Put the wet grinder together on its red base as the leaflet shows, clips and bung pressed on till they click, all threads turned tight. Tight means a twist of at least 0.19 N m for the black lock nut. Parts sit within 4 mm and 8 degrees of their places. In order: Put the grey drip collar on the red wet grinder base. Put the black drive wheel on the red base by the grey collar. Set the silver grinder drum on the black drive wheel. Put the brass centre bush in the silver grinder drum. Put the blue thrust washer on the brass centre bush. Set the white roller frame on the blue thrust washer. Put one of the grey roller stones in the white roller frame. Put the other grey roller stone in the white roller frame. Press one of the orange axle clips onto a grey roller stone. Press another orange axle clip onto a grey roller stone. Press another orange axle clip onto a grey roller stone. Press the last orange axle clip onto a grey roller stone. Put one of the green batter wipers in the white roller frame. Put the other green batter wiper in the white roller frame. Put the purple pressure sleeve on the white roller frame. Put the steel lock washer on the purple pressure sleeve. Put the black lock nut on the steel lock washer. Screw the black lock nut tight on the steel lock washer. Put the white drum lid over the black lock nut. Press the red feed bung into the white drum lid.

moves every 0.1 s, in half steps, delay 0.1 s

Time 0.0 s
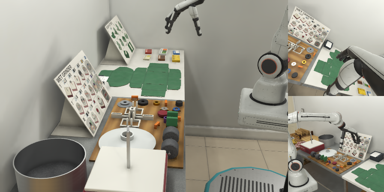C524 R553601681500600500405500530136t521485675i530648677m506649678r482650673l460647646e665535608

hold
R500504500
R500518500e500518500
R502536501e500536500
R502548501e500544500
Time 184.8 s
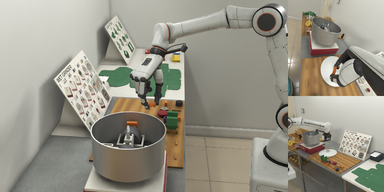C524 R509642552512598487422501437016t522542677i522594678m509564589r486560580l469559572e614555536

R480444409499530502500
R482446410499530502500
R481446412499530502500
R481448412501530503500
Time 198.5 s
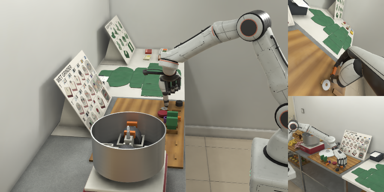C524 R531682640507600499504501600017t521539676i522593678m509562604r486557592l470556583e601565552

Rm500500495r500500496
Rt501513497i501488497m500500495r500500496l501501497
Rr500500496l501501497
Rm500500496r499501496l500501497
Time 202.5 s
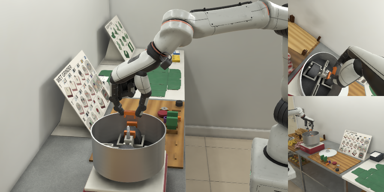C524 R490618475502600509401501515017t521540676i522592678m509564590r486560579l469560572e617553511

R494578471496490500500
R498566490
R501542498
R504520502
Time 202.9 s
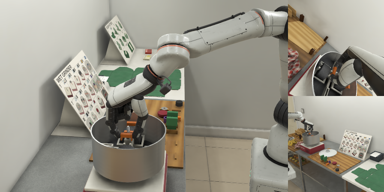C524 R489632470502600508401501510017t521540676i522592678m509564590r486560579l469560572e615554510

hold
hold
R501498503
hold
hold
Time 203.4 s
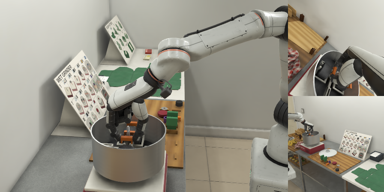C524 R489633470502600507401501510017t521540676i522592678m509564590r486560579l469560572e615554510

R501498503
R500498504
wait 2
R504498502
hold
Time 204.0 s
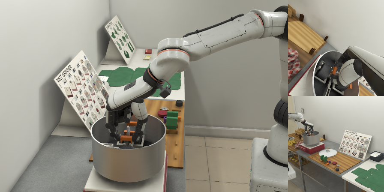C524 R488633471502600507401501510017t521540676i522592678m509564590r486560579l469560572e615554510

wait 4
R504498502500498500500
R503500503500496500500
R503504503
R504510502
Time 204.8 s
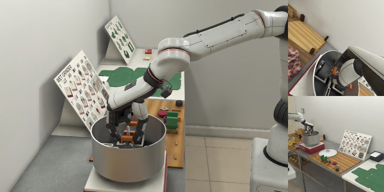C524 R489633471502600508400501508017t521540676i522592678m509564590r486560579l469560572e615554511

R502512501
R502510501
hold
R504500502
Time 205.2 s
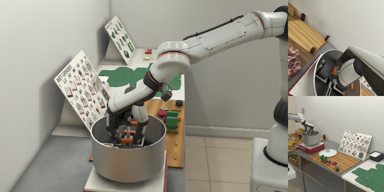C524 R489636471502600508400501508017t521540676i522592678m509564590r486560579l469560572e615554510

hold
hold
R501504503t501515496i502485496r499501500
R501510503t502523494i503477493l501499501
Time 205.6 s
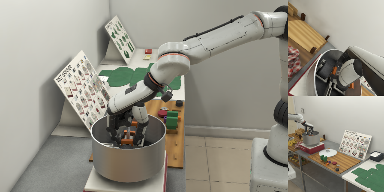C524 R489636471502600507400501508016t521541676i522592678m509564590r486560579l469560572e615554511

R502514501t502524493i503476492
R503518503t502525493i504476492
R503524503
R503526503
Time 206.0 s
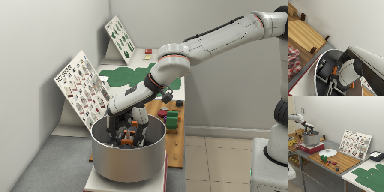C524 R489637471501600507400500508016t521541676i522591677m509564590r485561580l469559573e615554510

R503526503
Rm500500499l500500499
hold
R503522503
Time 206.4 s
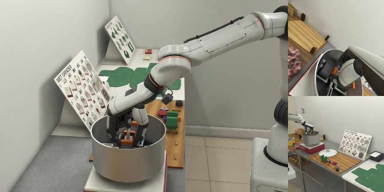C524 R489637471501600507400500508016t521540676i522591677m509564589r485561580l469559572e615554510

R503516503
R503508503
R503500503
R503496503
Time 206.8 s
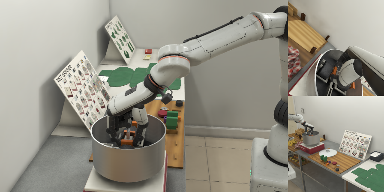C524 R489637471501600507400501509016t521540676i522591677m509564589r485561580l469559572e615554510

R503496503
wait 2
Rt502522494i503480494
Rt502516496i502486497
R504496502t501512497i501490498
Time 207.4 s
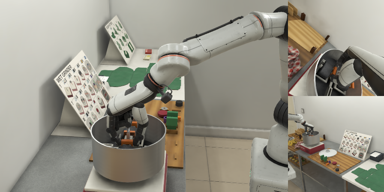C524 R489637471502600507400501508016t521540677i522591678m509564589r485561580l469559572e615554510

R504494502t501509498i501492498
R502490501t501506499i501493499
R502488501t500505499i500495499m500500502r500500501l501500501
R502486501t500504499i500496499m500499504r500499502l501499503
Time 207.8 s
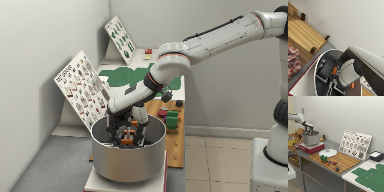C524 R489636471502600508400501508018t521539677i522593678m509564589r485561580l469559572e615554511

Rt500503499i500496499m500499505r500498504l501499504
Ri500496499m500499505r500498504l501499504
Rt500502499i500497499m500500505r500499504l501499504
Rt500502500m500500505r500499504l501499503
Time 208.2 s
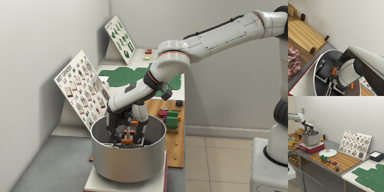C524 R489635471502600507400501508018t521539676i521593678m509562595r486559585l469557577e615554511

Rm500500504r500499503l501499503
Rm500500504r500499503
Rl501500502
Ri500498500r500500502
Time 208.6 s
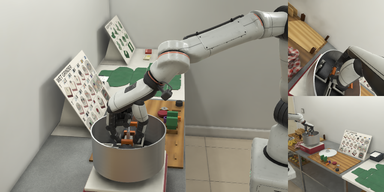C524 R489635471502600507400501508018t521539677i521593678m509562600r486558589l470556580e615554511

Rm499500502
Rl500500501
hold
Rr500500501
R503494503t500501500
R503480503i500499500r500500499
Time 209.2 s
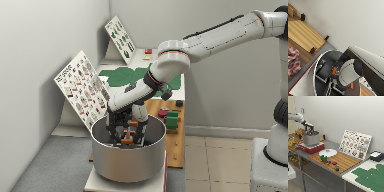C524 R489634471502600508400501508018t521539677i521594678m509561602r486558591l470556582e615554511

R503462503t500499500i500501500r500500499
R506440511i500502500
R512428526497500501500t500494500i500506500m500500502r500500502l500500501
R523434555496500500500t500494500m500500503r500500503l500499502
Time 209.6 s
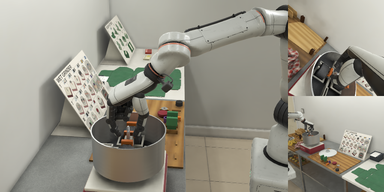C524 R489625473501600507400501508019t521538677i522595678m509562602r486558590l470556582e618553512

R533454581494502499500
R539480597493502501500
R543496603493502501500m500500501r500499501l501500501
R543510603494502499500
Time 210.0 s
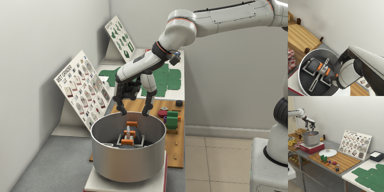C524 R496617490500600502400500509027t521532677i522600679m509562605r486558593l469555584e632550520

R543516603492502498500r500500501
R543522603491500500500
R540524600493500501500
R540526600496502500500
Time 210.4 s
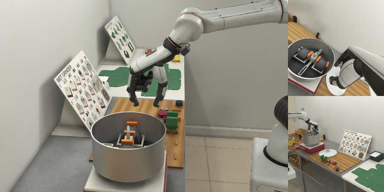C524 R506621512500600495400500509027t521532677i522600679m509562605r486557594l470555585e644550522

R542528601496502500500
R542528601494502499500
R540528600494502499500
R538526599494502499500
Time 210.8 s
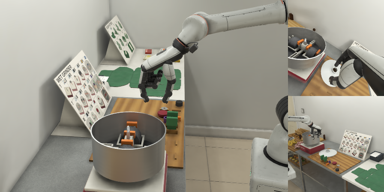C524 R515628534499599489401500510027t521532677i522600679m509562605r486557594l470555585e650550520

R540526600494502499500
R539528602496502500500
R540530600496502500500
R541530598494500499500
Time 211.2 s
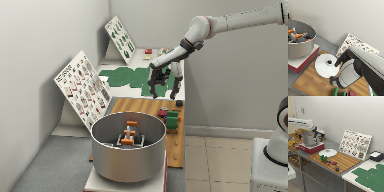C524 R523634555497599484401499512027t521532677i522600679m509562605r486557594l470555585e647550518

R540532600495500497500
R538538599495502497500
R536544594494502499500
R536552589496502500500
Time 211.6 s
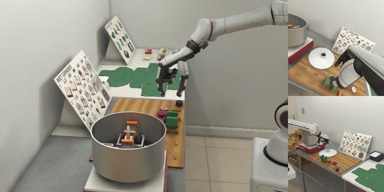C524 R532641576497598478401500512027t521532677i522600679m509562605r486557594l470555585e638550524

R534562584496500498500
R530574573496500498500
R525584565496502498500
R518588546498502499500
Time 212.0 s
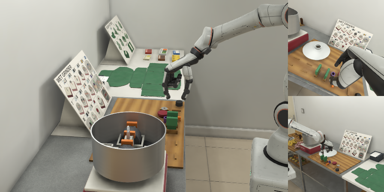C524 R539656594497596474401500513027t521532677i522600679m509562605r486557594l470555585e629552537

R512586527
R508568512
R503542503502500501500
R501518498
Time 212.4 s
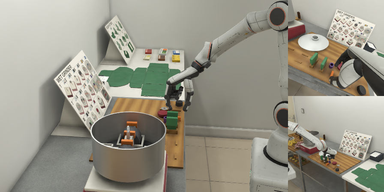C524 R542672599497596472401500513027t521532677i522600679m509562605r486557594l470555585e624555546

hold
hold
hold
hold
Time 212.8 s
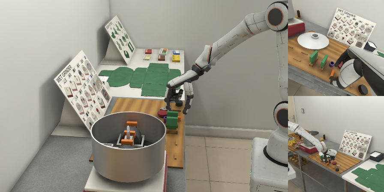C524 R542674599496596473401500513027t521532677i522600679m509562605r486557594l470555585e624554546

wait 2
R502500496
hold
R501498498
hold
